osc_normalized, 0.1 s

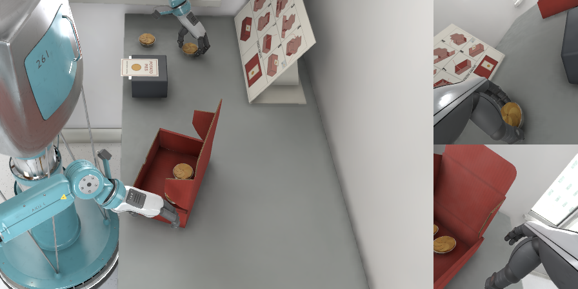R 419 -201 916, 17 17 -97, 98 -3 17, 84, tips 15 -3 125, 21 97 125, 4 96 125. L 349 512 800, 0 0 -100, -96 28 0, 52, tips 15 -3 124, 21 -69 125, 4 -71 125. Base. Camera 567 -756 1956, -4 61 -79, 97 20 11

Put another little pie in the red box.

[0.000, 0.000, 0.000, 0.000, 0.000, 0.000, -0.75, 0.000, 0.000, 0.000, 0.000, 0.000, 0.000, 0.000, 0.000, 0.000, 0.000, -0.007, 0.034, 0.000, 0.000, -0.007, 0.28, -0.002, -0.006, -0.002, 0.000, 0.011, -0.002, 0.000, 0.007, 0.001, 0.000, 0.000, 0.000]
